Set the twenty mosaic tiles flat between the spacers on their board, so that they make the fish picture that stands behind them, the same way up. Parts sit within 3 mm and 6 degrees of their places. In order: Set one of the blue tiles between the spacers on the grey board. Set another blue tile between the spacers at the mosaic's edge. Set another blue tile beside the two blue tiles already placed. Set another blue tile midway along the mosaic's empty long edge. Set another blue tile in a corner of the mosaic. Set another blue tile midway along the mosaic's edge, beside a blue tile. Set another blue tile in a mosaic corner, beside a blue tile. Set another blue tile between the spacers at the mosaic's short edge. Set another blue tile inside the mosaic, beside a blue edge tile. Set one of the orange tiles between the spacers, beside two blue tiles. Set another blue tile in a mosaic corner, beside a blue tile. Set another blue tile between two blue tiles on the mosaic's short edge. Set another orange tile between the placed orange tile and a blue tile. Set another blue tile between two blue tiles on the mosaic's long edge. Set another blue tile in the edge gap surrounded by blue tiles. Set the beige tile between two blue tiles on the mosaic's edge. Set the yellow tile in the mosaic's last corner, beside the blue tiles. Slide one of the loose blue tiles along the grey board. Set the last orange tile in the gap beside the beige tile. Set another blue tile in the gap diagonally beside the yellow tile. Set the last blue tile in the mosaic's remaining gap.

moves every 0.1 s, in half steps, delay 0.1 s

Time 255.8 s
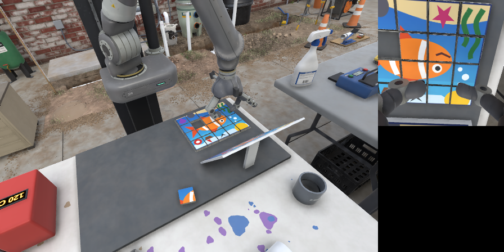C545 R528632402501600500589499545043t500466658i530621660m500532660r470625657e474481401

R500466500
R500482500
hold
R500500500
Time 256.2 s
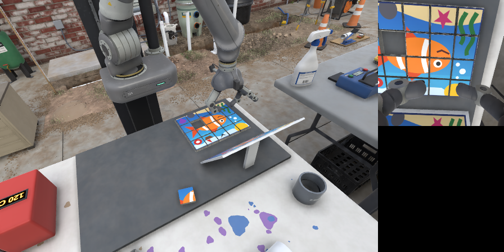C545 R528626402501600500589499545043t500466658i530621660m500532660r470625657e468478403

hold
B499500500
B492500500
B479500500
B464500501
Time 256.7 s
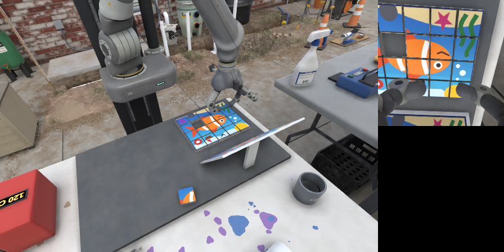C545 R527626403500600501590499545043t500466658i530621660m500532660r470625657e468478404

B453500502
B446500502
B444500501
B446500501
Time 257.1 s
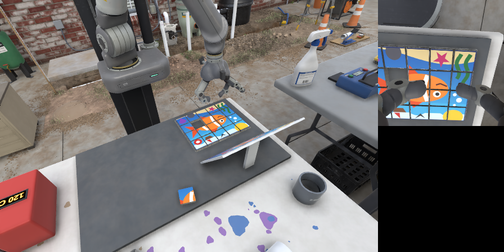C545 R517626423501600501589499545043t500466658i530621660m500532660r470625657e459478421

B452500501
B463500500
B476500500
B490500500
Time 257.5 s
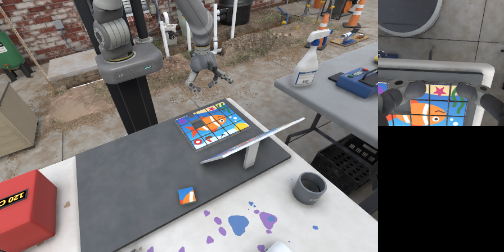C545 R508626441501600500589499545043t500466658i530621660m500532660r470625657e449478440

hold
hold
hold
hold
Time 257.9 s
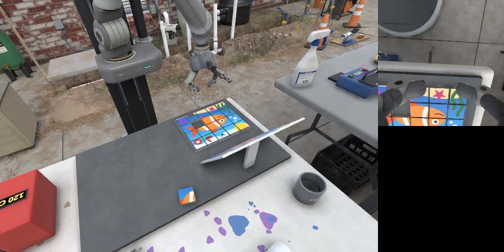C545 R508626442501600500589499545043t500466658i530621660m500532660r470625657e448478443

hold
hold
Rt500497502i500503497m500502502r500498501 B500500500
Rt500485513i500496503m500514512r500490508
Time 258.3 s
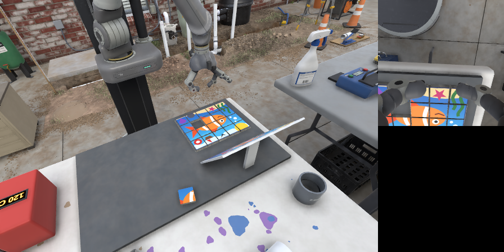C545 R508626441501600500589499545043t500466658i530621660m500532660r470625657e448478443

Rt500464520i500484511m500535519r500479515
Rt500453516i500475515m500544516r500474517
Rt500457506i500482510m500537507r500475514
Ri500493503
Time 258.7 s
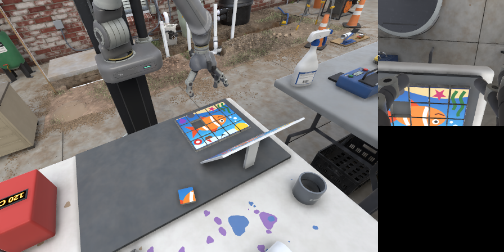C545 R508626441501600500589499545123t500427679i530597677m500573680r470602673e448478443

Rt500487497i500502498m500511498
Ri500503497m500506498
Ri500503498
R499500487500498498500i500503497
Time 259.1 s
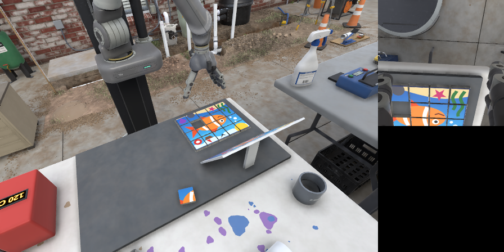C545 R508626442501600500589499545152t500408677i530588681m500589678r470591678e448478443

R494498466504496493500
R490496446505492487500i500505496
R489496436506490485500i500502498
R490498432506492483500
